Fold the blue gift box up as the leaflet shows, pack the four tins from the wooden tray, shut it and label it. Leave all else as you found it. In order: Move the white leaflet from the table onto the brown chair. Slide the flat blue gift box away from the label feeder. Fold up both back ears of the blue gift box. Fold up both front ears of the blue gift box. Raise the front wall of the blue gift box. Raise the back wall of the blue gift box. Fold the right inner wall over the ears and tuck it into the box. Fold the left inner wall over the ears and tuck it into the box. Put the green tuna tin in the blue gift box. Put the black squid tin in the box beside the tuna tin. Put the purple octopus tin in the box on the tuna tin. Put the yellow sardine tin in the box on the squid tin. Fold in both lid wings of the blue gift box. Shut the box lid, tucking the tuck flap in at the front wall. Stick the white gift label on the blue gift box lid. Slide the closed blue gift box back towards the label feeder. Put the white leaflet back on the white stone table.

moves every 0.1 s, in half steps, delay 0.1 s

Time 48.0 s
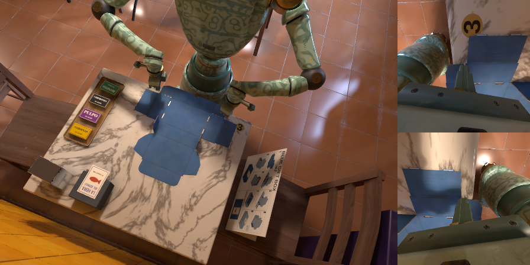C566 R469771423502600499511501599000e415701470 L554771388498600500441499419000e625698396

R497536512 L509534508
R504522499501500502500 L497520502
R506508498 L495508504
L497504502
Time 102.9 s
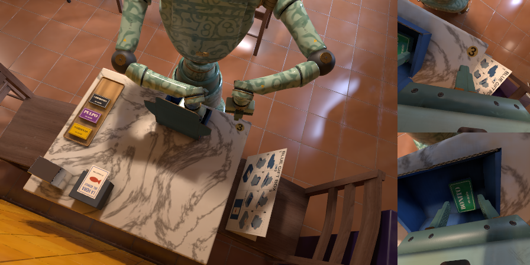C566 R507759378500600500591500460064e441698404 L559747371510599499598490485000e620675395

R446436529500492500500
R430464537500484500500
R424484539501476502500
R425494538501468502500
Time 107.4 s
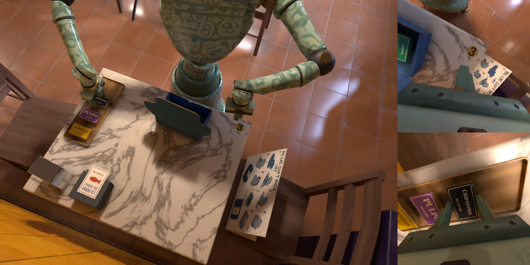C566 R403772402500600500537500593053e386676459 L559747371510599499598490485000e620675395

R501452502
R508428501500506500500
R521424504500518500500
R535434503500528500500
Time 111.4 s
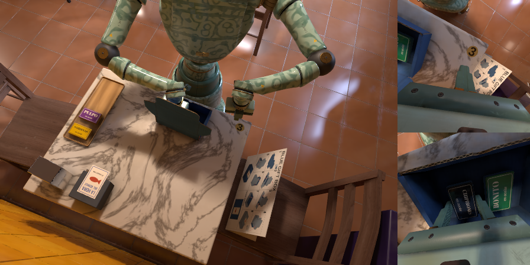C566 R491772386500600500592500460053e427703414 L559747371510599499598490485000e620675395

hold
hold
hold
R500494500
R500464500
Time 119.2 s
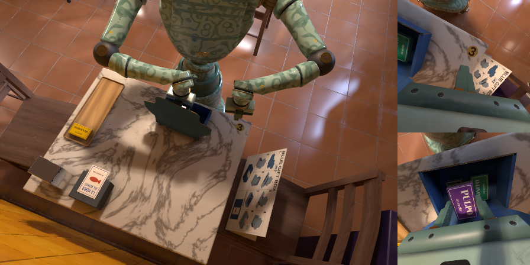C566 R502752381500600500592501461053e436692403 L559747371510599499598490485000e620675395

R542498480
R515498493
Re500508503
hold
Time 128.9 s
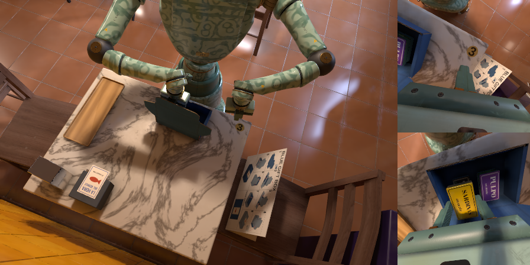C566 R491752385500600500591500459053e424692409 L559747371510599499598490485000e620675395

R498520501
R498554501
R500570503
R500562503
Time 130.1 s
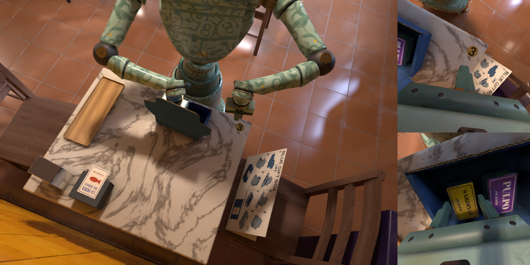C566 R491767386500600500591500459064e426700413 L559747371510599499598490485000e620675395

R493438508e484474492
R485426519
R473432536
R459448555
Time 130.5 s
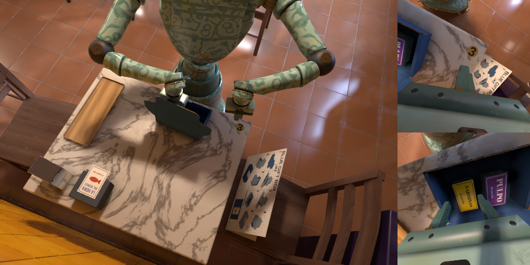C566 R489754388500600500591500459064e420693412 L559747371510599499598490485000e620675395

R454466561
R456478557
R466488541
R483494521
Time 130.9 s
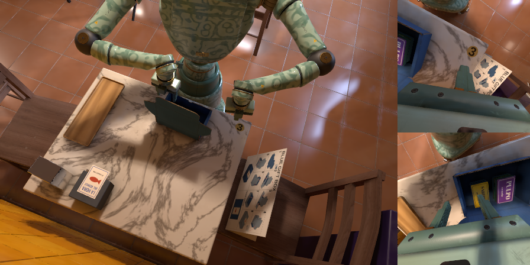C566 R479747400500600500591500459064e410689418 L559747371510599499598490485000e620675395

hold
hold
R501500502
B500504497
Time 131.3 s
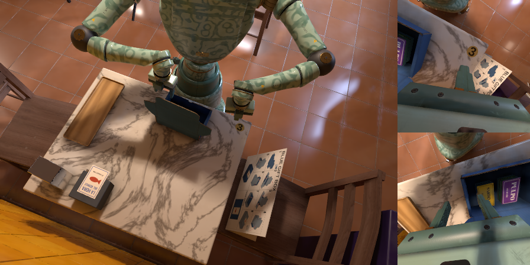C566 R479747401500600500591500459064e409689419 L559747371510599499598490485000e620675395

B501515487
B502529476
B503537469
B503535471
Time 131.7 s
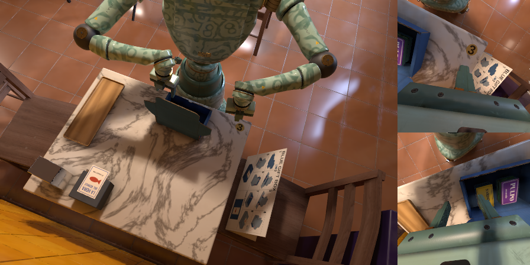C566 R485747403500600500589500454064e416689424 L562747368510599498597490479000e625675388

B502524480
hold
hold
hold
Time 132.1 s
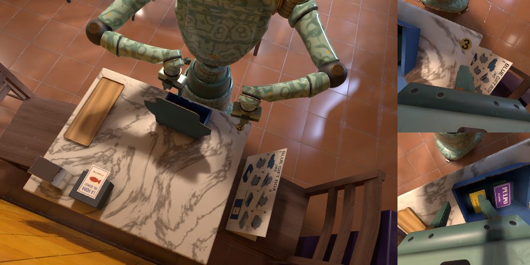C566 R488747403500600501587500451064e420689427 L564747366510599498596490476000e628675383

hold
hold
hold
hold
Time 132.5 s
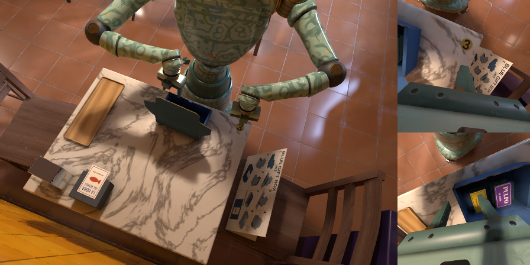C566 R488747403500600500587500451064e420689427 L564747366510599498596490476000e627675383

hold
hold
R484498495488482497489 L490498490496520511500
R464498490477462493479 L477498480492540522500
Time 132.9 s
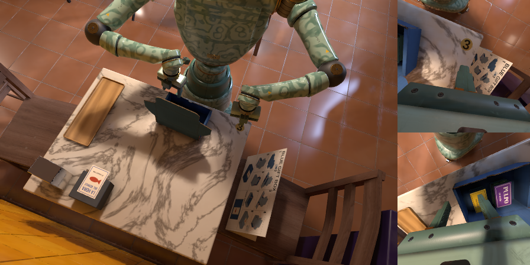C566 R488747403500600500588500452062e418689429 L564747366509600497596490474000e628676384

R456496489473454491500 L472496476489548529500
R457496488471454492489 L472496476489548529500
R460496488471454492500 L474496477489548529500
R460496488471452492489 L474496477489548529500
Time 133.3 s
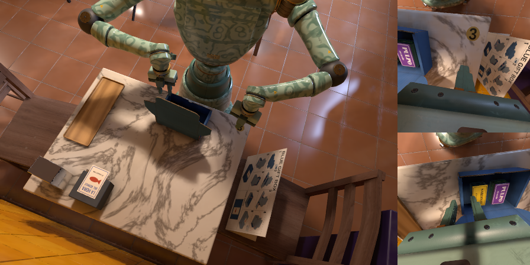C566 R479747400510598481598487484032e408687446 L558746361488599491582505443000e634681388

R459496489473452491500 L474494480489548529500
R460496491473454491490 L474494480489548529500
R460494491471454492500 L474494480489548529500
R461494492471452492489 L474494480489548529500
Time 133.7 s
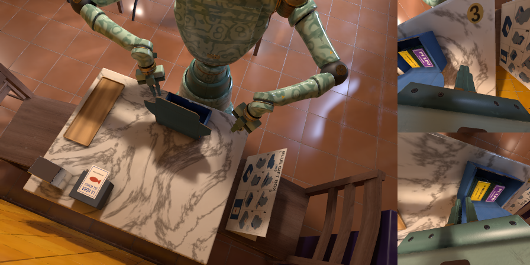C566 R470746398525591468596481521011e401680462 L552745356465593493555514418000e637685392

R461494492471452489500 L472494481489548529500
R463494491471454489500 L472494484489548529500
R464492493471454492500 L472494486489548529500
R464492493471454492500 L475494487488548527500
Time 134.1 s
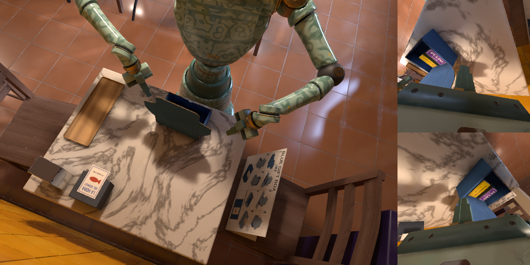C566 R461745396546580462578483560000e399672472 L546744352443582504515515402000e635690393

R463494491471454492500 L473494488488548527500
R463494488471454492500 L473494491489548529500
R474494477471452492500 L471494492489548529500
R489492466473454491500 L471494492490546526500
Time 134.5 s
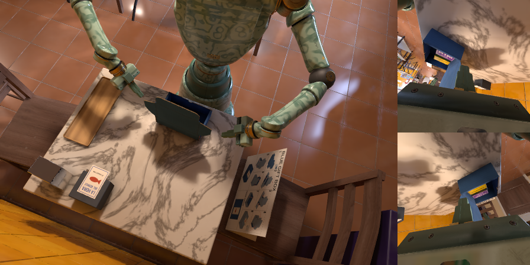C566 R454744394561571464557492582000e399672473 L541743350433572519482509402000e627696391

R504494459479468493500 L470496491492536519500
R512496457 L467498490494522512500
R512496473 L478498494498510507500
R505498491500500500500 L492498499
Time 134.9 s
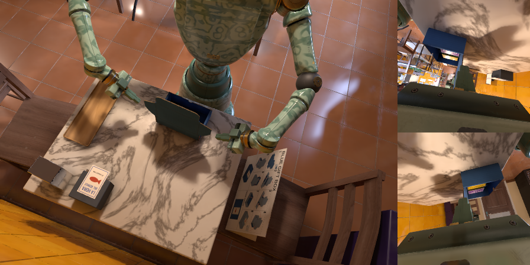C566 R455743385570564469541500591000e401678466 L534743348430564532459501409000e616698388

hold
R501498502
hold
hold
L502500499
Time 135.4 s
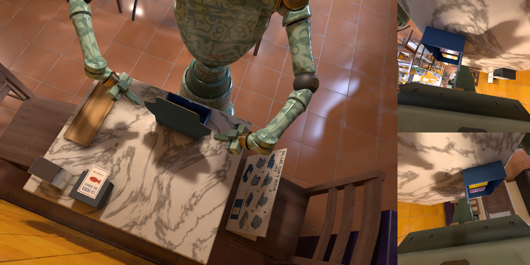C566 R455743385570564469541500591000e401678466 L534743348430564532460501409000e616698388

hold
L503498500
L501498502
hold
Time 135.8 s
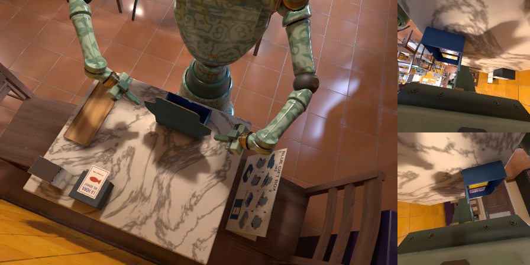C566 R455743385570564469541500591000e401678466 L534743347430564531460501409000e616698388

hold
R512500499 L491500507
R523500497 L483498513
R524498494 L481498515
R518498494 L483498511
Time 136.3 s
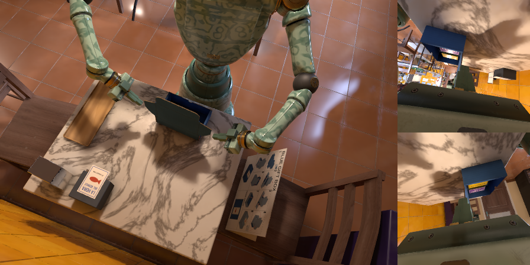C566 R458743384570564469541500591000e401679465 L531743349430564531460501409000e616698388

hold
L497500502
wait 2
R507500499 L495500504
R509500498 L491500505
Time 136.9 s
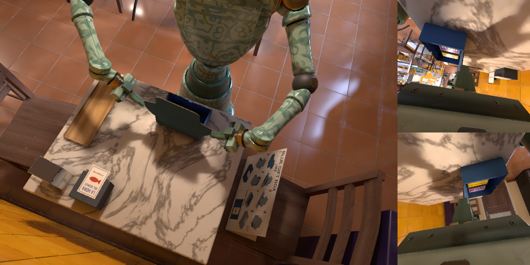C566 R459743383570565469541500591000e401679464 L530743350430564531460501408000e615698388

R510498497
hold
hold
L492500506
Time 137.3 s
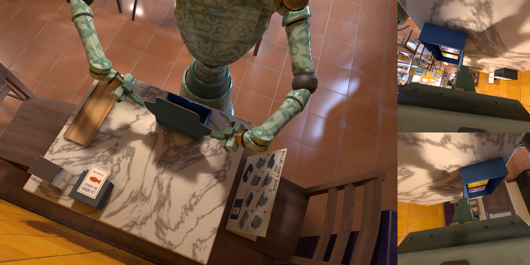C566 R459743383569565469541500591000e401679464 L530743350430565531460501408000e615698388

L493500508
R514498505 L497500515
R518498514 L500500523
R524500522 L500500530
R528500524 L500500536
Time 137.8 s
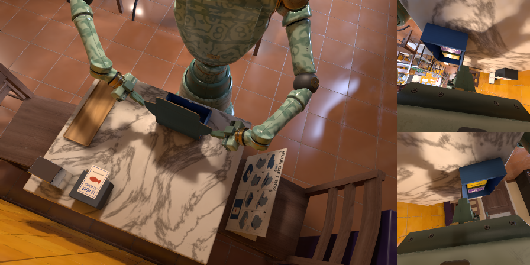C566 R460743385569565469541500591000e401678466 L531743352430564531460500408000e619699389

R536500523 L495500542e526502510
R540500522 L492500545
R546500517 L485500542
R546500510 L481502540500500500500
